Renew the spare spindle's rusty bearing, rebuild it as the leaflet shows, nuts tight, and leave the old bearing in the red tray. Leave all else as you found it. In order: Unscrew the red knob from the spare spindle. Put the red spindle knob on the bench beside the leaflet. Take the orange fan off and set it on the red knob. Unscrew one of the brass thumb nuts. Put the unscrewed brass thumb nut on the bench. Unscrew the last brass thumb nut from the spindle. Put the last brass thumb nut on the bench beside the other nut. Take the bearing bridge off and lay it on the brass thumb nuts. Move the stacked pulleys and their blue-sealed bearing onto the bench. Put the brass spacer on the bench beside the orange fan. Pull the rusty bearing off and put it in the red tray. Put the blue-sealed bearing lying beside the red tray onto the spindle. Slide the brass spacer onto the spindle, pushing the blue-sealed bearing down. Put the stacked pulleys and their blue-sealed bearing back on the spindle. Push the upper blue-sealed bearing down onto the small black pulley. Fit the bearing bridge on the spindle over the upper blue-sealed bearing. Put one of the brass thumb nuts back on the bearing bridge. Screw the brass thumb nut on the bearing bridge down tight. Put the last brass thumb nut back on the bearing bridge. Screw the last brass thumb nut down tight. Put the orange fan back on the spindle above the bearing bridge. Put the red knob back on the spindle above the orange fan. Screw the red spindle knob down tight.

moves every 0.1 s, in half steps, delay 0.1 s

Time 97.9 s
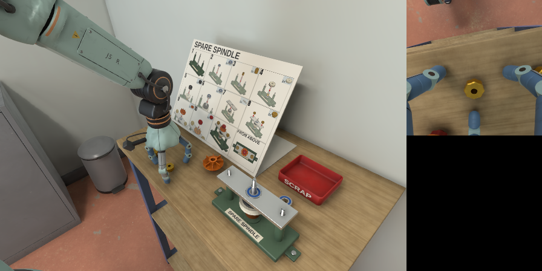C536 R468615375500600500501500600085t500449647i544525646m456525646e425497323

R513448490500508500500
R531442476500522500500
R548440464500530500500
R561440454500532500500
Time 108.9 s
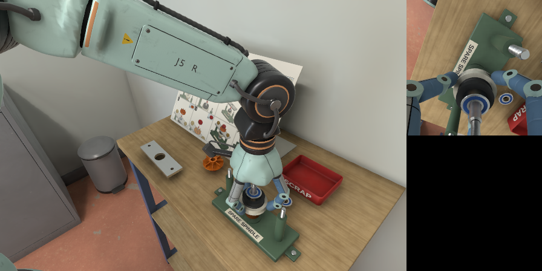C536 R520602330500600500578500563051t500468646i530516646m470517646e443503312

R500482500t500522491i470484485
R502472500
R500466500
R500466500i469485485
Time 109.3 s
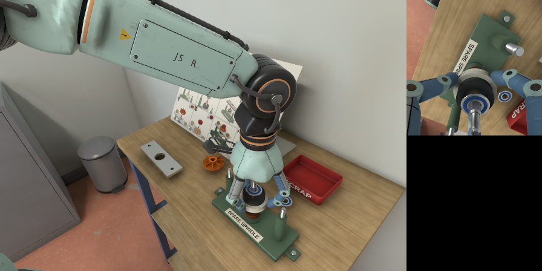C536 R520598330500600500578500563051t500468646i530516646m470517646e442502312

R500460500
R500456500
R500452500
R502454500
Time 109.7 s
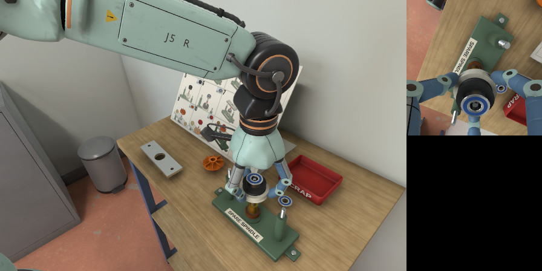C536 R520589330500600500578500563050t500468646i530516646m470517646e439500311

R502450500
R495450505500504500500
R483466512500512500500
R465482524500520500500
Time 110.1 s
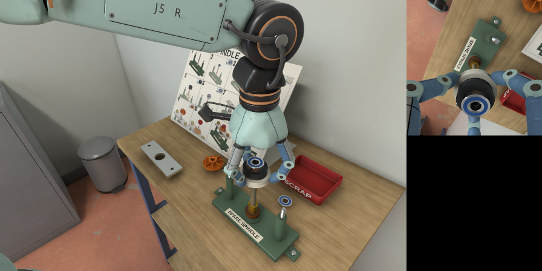C536 R518580332500600500580500560050t500468646i530516646m470517646e436498311

R443500541498524500500i469486485
R426512553498526500500
R420522556500528500500
R418528556500528500500
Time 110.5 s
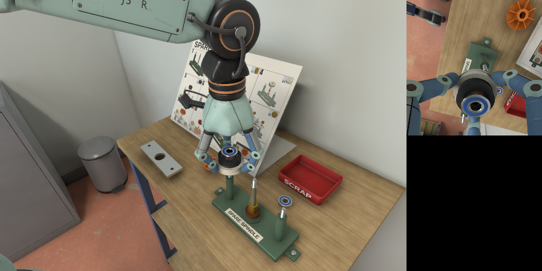C536 R504582342501600499590500543050t500469646i530517646m470517646e426494311

R422534554500528502500
R427548549500528502500
R439564542502528500500
R450578534502528500500
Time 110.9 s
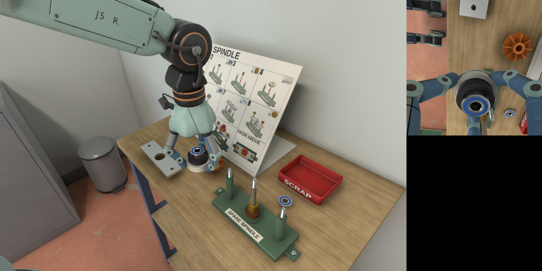C536 R488593353501600500597499523050t500469646i529517646m470517646e421493312

R459588529500528502500
R470588520500522502500
R485580510500512500500
R496558500
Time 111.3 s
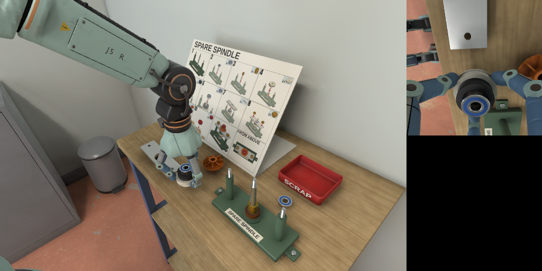C536 R482611357500600499600500508050t500469646i529517646m470517646e426496317

R500538500t500521492i468487485m530483485
R500518500
hold
hold
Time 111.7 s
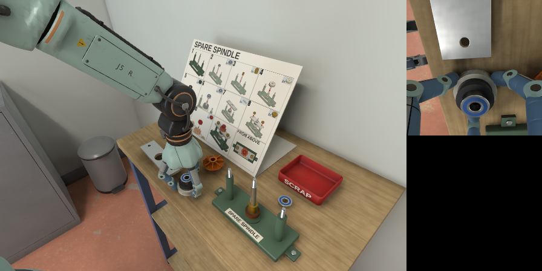C536 R482616357500600500600500508050t500469646i529517646m469517646e429497319

Rt500516494i476489490m524488490
Rt500505499i492496498m509496498
Rt500499500i501500500m499500500
Rt500497500i503502500m498501500
Rt500495500i504503500m496502500
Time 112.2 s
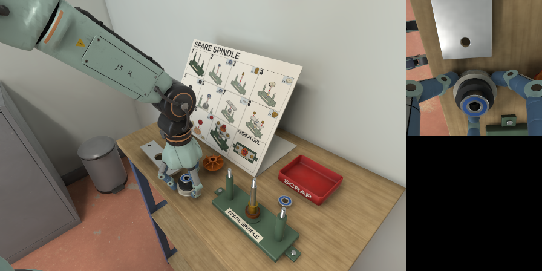C536 R482616357500600500600500508055t500466646i531518646m467518646e429497319

Rt500493500i505503500m496503500
Ri506503500m495504500
Rm496504500
R500496500i505502501m499502500
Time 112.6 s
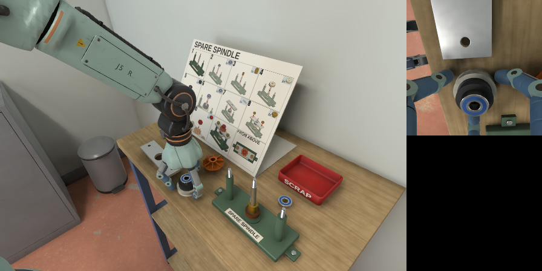C536 R482616357500600500600500508066t500460646i535520646m463521646e429497319

R500474500
R502446500500498500500i500500501m502499500
R509422495500492500500i498499500
R518414486500484500500
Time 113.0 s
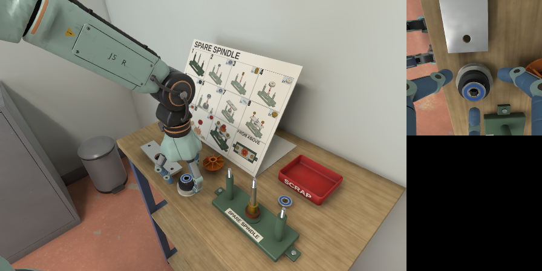C536 R482606357500600500599500510068t500459646i537521647m463522646e424494315

R537412475500476500500m501499500
R552418465500470500500
R565430456500468502500
R574444449500468502500
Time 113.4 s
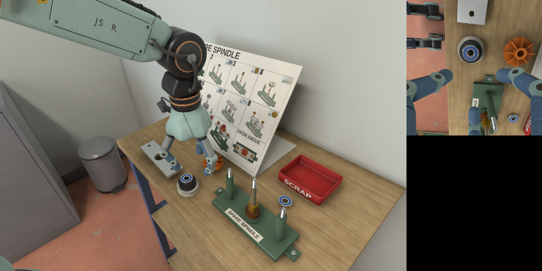C536 R493588350500600500595500530066t500459646i536521647m464521646e422493311

R580458446500470500500
R584468443500470498500
R585474441500468498500
R580484444500470500500
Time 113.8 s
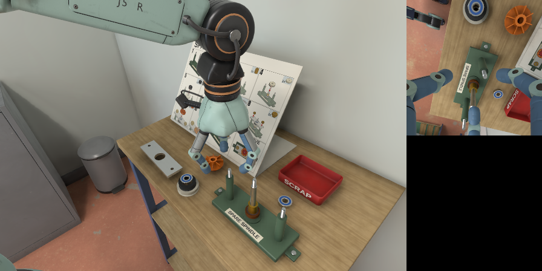C536 R511580337500600501585500552066t500459646i536521647m464521646e431496311

R559504458498476500500
R537528475498482498500
R517560488500490498500
R503584496
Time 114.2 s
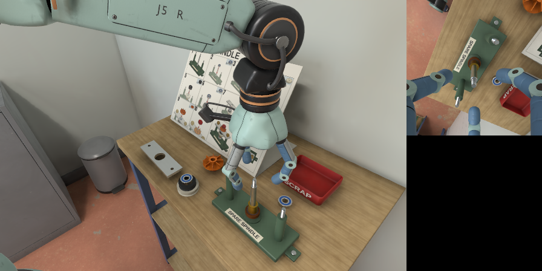C536 R520586330500600500577500563066t500459646i536521647m464521646e439500311

R500592500
R500586502
R500564500
R498542500
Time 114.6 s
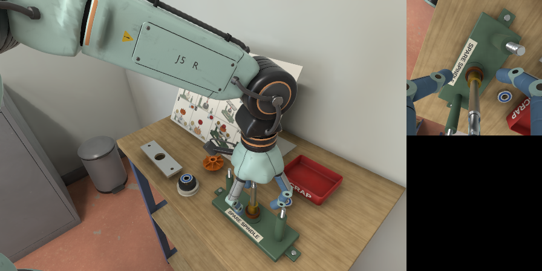C536 R520604330500600500577500563066t500459646i536521647m464521646e444503312

R498518500
hold
hold
Rt500505500i495497500m505497500
Rt500511500i489494500m510494500
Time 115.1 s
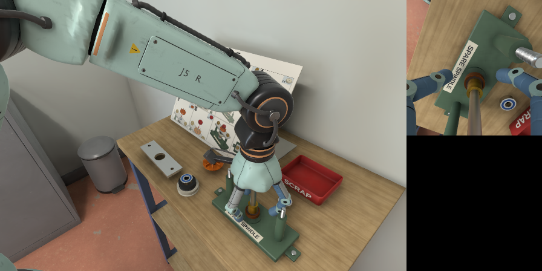C536 R520606331500600500577500563065t500460646i536520647m465520646e445504313

Rt500511500m510494500
Rt500511500i489494500m510494500
Rt500511500i489494500m510494500
Rt500511500i489494500m510494500
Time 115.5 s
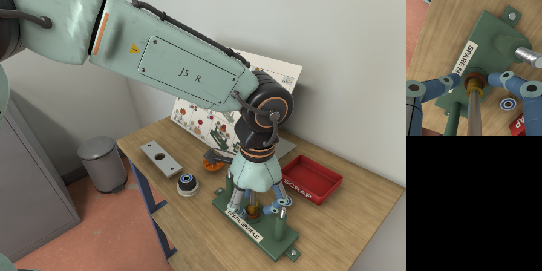C536 R520606331500600500577500563037t500474646i523513647m477514647e445504313

Rt500511500i489494500m510494500
Rt500511500i489494500m511494500
Rt500502499i496498498m503498498
Rt500504497i493496495m506496496
